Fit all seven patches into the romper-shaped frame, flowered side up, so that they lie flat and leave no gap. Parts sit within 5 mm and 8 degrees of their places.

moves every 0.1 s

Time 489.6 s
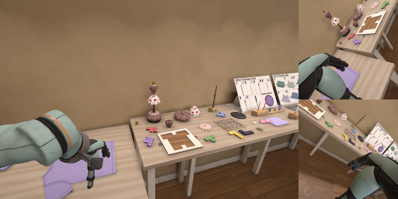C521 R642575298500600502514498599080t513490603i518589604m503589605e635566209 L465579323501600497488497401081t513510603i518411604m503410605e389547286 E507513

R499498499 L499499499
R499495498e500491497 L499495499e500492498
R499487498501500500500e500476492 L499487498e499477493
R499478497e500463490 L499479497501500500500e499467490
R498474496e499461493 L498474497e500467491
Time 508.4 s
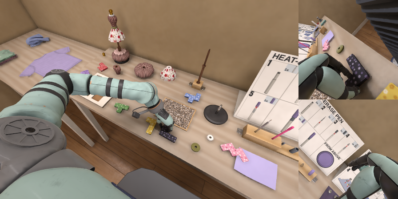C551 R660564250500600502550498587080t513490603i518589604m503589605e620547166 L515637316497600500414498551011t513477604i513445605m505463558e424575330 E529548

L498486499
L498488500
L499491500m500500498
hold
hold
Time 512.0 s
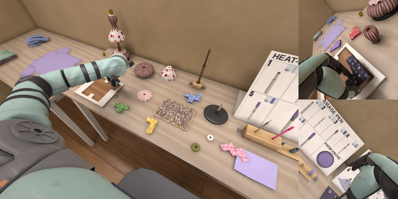C551 R660564250501600502550498587080t513490603i518589604m503589605e620547166 L448629383505600504583498444011t514477604i513444605m505462553e409574322 E529548

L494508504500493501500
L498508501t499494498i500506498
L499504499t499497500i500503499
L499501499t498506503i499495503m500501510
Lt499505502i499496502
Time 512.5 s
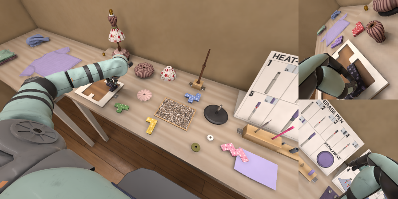C551 R660564250501600502550498587080t513490603i518589604m503589605e620547166 L445632385504600504588498452000t514467602i514453603m505463554e411576322 E529548

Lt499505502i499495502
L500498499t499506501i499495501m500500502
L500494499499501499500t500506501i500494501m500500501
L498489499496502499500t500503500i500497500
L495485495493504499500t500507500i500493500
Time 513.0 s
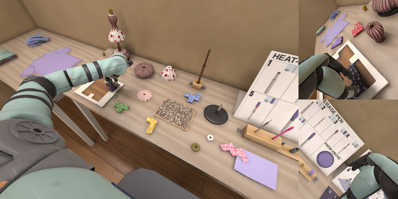C551 R660564250501600502550498587080t513490603i518589604m503589605e620547166 L445630384505600501587496451009t513476604i513445606m505464562e410574322 E529548

L494485492491505499500t500510500i499490500
L494493491492504499500
L496501492495502499500i500495500
L497502495
hold
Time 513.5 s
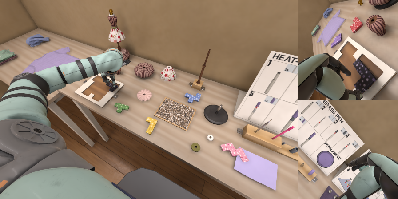C551 R660564250501600502550498587080t513490603i518589604m503589605e620547166 L443628380506599490584489447023t513485604i513436606m505464563e407571321 E529548

hold
L500499499
L500500499
L499505499
L499511499
L498513499
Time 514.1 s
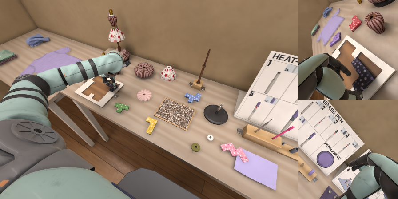C551 R660564250501600502550498587080t513490603i518589604m503589605e620547166 L443631380506599490584489447023t513486604i513436606m505464563e408572321 E529548

L498512499
L499508499501501499500
L499504499t500497500i500504500
L499502499500500500500t500491500i500509500
L500501499t500490500i500510500
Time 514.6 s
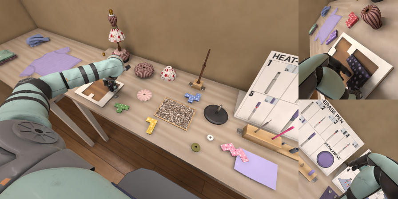C551 R660564250501600502550498587080t513490603i518589604m503589605e620547166 L443636380507599490584489446021t513484604i513438606m505464563e408575320 E529548

L500500499t500495499i500505499m500500499
Lt500501500i500502500m499500500
Lt500497499i500506498m500500499
Lt501492499i501510498m500500498
L499496499t501488498i502512497m500500497
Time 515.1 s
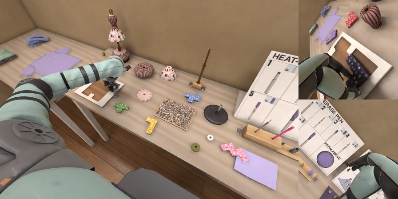C551 R660564250501600502550498587080t513490603i518589604m503589605e620547166 L443636380507599490584489446012t513479604i513445605m505464562e408575320 E529548

L500492499t501489497i502510497
L500487499t501488497i502511497m500500497
L500484499i501511497
L499487499m500500497
L498491500
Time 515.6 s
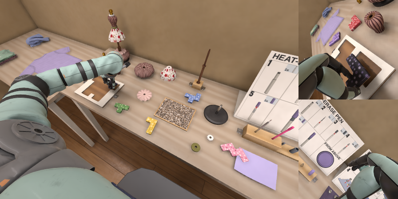C551 R660564250501600502550498587080t513490603i518589604m503589605e620547166 L443630380507599490584489446011t513478604i513446605m505463557e407572321 E529548

hold
Lm500500498
hold
L500498499
Lm500499498
L501497501502499500500
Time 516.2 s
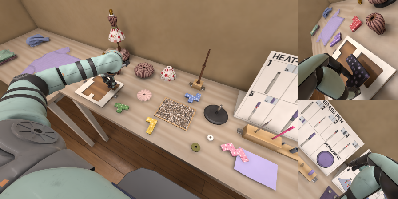C551 R660564250501600502550498587080t513490603i518589604m503589605e620547166 L443629380507599491584489447011t513478604i513446605m505463554e407571321 E529548

L503497504503499501500
L505498506506498502500
L505501507508497502500
L504507505506498501500
L502511503
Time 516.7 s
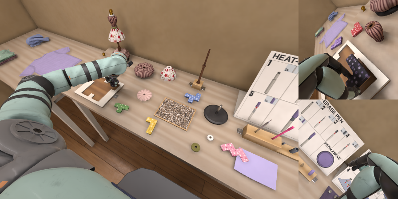C551 R660564250501600502550498587080t513490603i518589604m503589605e620547166 L446631384504600501586497449011t513478604i513446605m505462553e410574322 E529548

L500507500
L500501499
hold
hold
L498502499
L498504499
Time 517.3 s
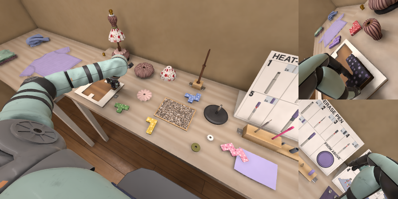C551 R660564250501600502550498587080t513490603i518589604m503589605e620547166 L446633384504600501586497449011t513478604i513446605m505462553e411575322 E529548

L498505499501500500500
L498505499
L499504499
L500503500
L500503500
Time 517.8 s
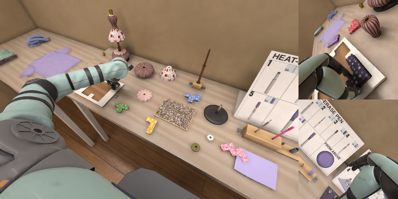C551 R660564250501600502550498587080t513490603i518589604m503589605e620547166 L446636384504600502586497449011t513478604i513446605m505462553e411577321 E529548

L499502499
hold
hold
hold
L499500500500501500500t500495499i501506499
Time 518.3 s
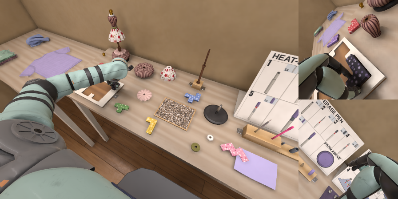C551 R660564250500600502550498587080t513490603i518589604m503589605e620547167 L445636384505600502586497449011t513478604i513445605m505462553e411577322 E529548

L498499500500502500500t501500500i500501500
Lt500501500i500499500
L499499500t500502500i500499500
Lt500502500i500498500
Lt500503500i500497500
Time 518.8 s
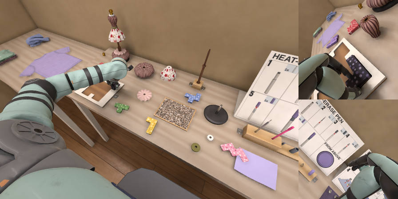C551 R660564250501600502550498587080t513490603i518589604m503589605e620547166 L445636384505600501585497448014t513480604i513443606m505462553e411577321 E529548

L500498499t499506500i500495499m500501503
L500495499t499506500m500501506
L499486499t499503500i500497500m500501506
L502479498500502500500t500501500i500497500m500500505
L520482495500509500500t500501500i500497500m500500504
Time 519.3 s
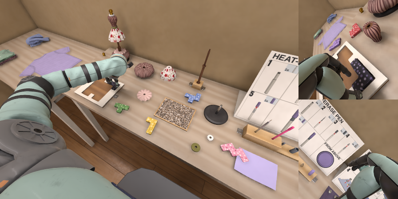C551 R660564250501600502550498587080t513490603i518589604m503589605e620547166 L446631384504600502584497446022t513485604i513438605m505464559e409574321 E529548

L539489491499517500500t500502500i500497500
L549493489499522500500t500504500i500496500
L553495489500524500500t500503500i500498500
L555497489500524500500t500505500i500495500
L555499488500524500500t500502500i500498500
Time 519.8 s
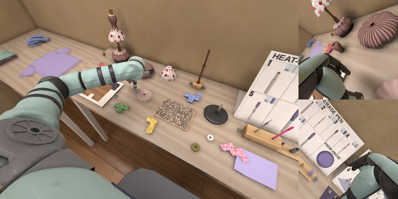C551 R660564250501600502550498587080t513490603i518589604m503589605e620547166 L477628378503600499552497415029t512490604i512432605m505464562e419578326 E529548

L555499488500524500500t500506500i500493500
L556498488500524499500t500502500i500498500
L557498487500524499500t500507500i500494500
L557498486500525500500t500502500i500498500
L557499486500525499500t500506500i500495500
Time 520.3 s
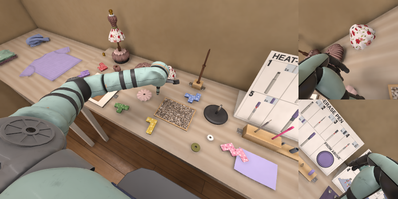C551 R660564250501600502550498587080t513490603i518589604m503589605e620547166 L510628371502600497508497400038t512495604i512426605m505464562e436583329 E529548

L557500487500524499500i500496500e534500506
L556500487500524499500e535497505
L555499487500524499500e535498503
L552499488500523499500e534497501
L547500490500521499500
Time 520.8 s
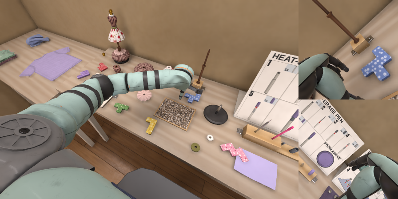C551 R660564250501600502550498587080t513490603i518589604m503589605e620547166 L539628365500600497467497406044t512499604i512422605m505464562e456582331 E529548

L538499492500516499500
L527501493500511499500
L513504495
L502506498500501499500
L498504499
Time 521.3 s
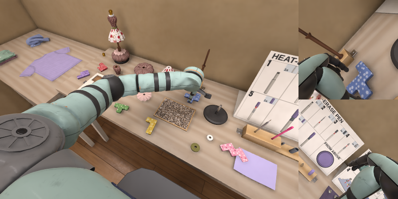C551 R660564250500600502550498587080t513490603i518589604m503589605e620547166 L552631362500600497451497413044t512499604i512422605m505464562e465582330 E529548

hold
hold
hold
L499505501
L499512502
L498514501
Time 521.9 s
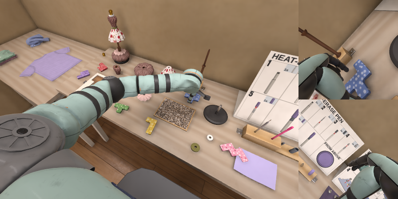C551 R660564250500600502550498587080t513490603i518589604m503589605e620547166 L552633362500600497451497413044t512499604i512422605m505464562e465584330 E529548

L498512500
L498508500
L499505500t500497500i500503500
L499502500t500492500i500508500
L499500500t500488500i500512500
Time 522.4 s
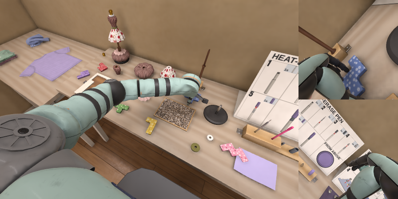C551 R660564250500600502550498587080t513490603i518589604m503589605e620547166 L552639362500600497451497413039t512496604i512426605m505464562e465586328 E529548

Lt500496500i500503500
Lt501496500i501504500
L498499499t501493500i501508500m500500498
Lt501490499i501511499m500500497
L498496500
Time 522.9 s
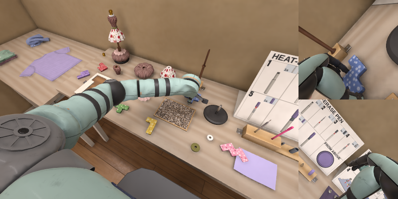C551 R660564250500600502550498587080t513490603i518589604m503589605e620547166 L552639362500600497451497413030t513490605i513431605m505464560e465586328 E529548

L499492500t500489499i501512499m500500497
L499487499
L499484499m500500497
L499487500
L499492499
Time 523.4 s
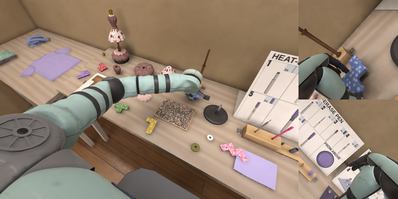C551 R660564250500600502550498587080t513490603i518589604m503589605e620547166 L552633362500600497451497413030t513490604i513432605m505464556e465584329 E529548

L499495499t501488499m500500498
L499497500
hold
Lm500499498
L498497500
L492492501
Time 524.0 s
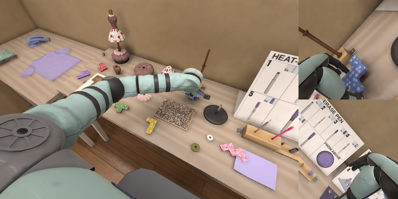C551 R660564250500600502550498587080t513490603i518589604m503589605e620547166 L552633362500600497451497413030t513490605i513432605m505463553e465584330 E529548

L484487502e486494506
L471490504e473494507
L459494506e462496505
L451497508e455496502
L447498509e452494500
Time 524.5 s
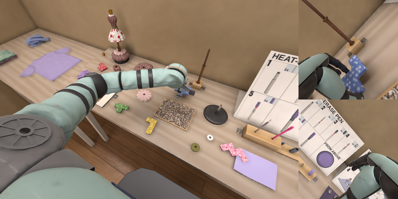C551 R660564250500600502550498587080t513490603i518589604m503589605e620547166 L535629365500600497451498413030t513490605i513432605m505463553e447581332 E529548

L446497508e450491497
L445497508499500500500e451488494
L445498508
L446499508
L448501508500501500500
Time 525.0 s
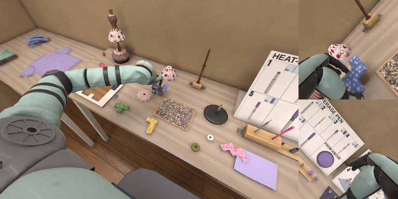C551 R660564250500600502550498587080t513490603i518589604m503589605e620547166 L506628370501600497451498413030t513490605i513432605m505463553e420574328 E529548

L449502507
L449502508499500500500
L448502509
L447501509
L446501508
